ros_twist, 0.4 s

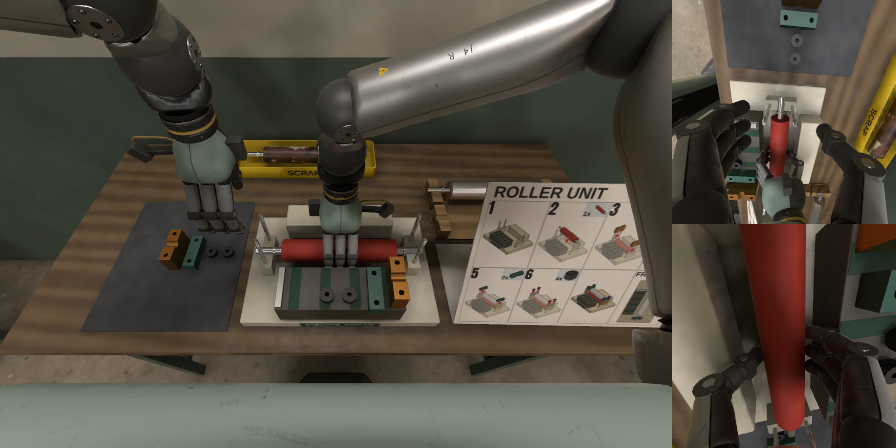R 419 -8 50, -16 0 -99, -99 0 16, 45, tips 0 -32 145, 23 31 147, 0 31 147, -23 31 147. L 422 178 197, 0 1 -100, 100 0 0, 77, tips 0 48 145, 23 -47 147, 0 -47 147, -23 -47 147. Base. Head 0 55. Camera 126 0 558, 57 0 -82, 0 -100 0

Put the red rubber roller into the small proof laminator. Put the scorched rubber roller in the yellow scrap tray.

right_twist: {linear: {x: 0.000, y: -0.001, z: 0.002}, angular: {x: 0.00, y: 0.00, z: 0.00}}
right_gripper: {position: 0.056}
right_thumb: {thumb_x: 0.000, thumb_y: -0.014, thumb_z: 0.000}
right_index: {index_x: 0.000, index_y: 0.012, index_z: 0.001}
right_middle: {middle_x: 0.000, middle_y: 0.015, middle_z: 0.001}
right_ring: {ring_x: 0.000, ring_y: 0.012, ring_z: 0.001}
left_twist: {linear: {x: 0.040, y: 0.184, z: -0.108}, angular: {x: 0.00, y: 0.00, z: 0.00}}
left_gripper: {position: 0.090}
left_thumb: {thumb_x: 0.000, thumb_y: 0.004, thumb_z: 0.000}
left_index: {index_x: 0.000, index_y: -0.004, index_z: 0.000}
left_middle: {middle_x: 0.000, middle_y: -0.004, middle_z: 0.000}
left_ring: {ring_x: 0.000, ring_y: -0.003, ring_z: 0.000}
cmd_vel: {linear: {x: 0.000, y: 0.000}, angular: {z: 0.000}}
head: {pan: 0.00, tilt: 0.00}
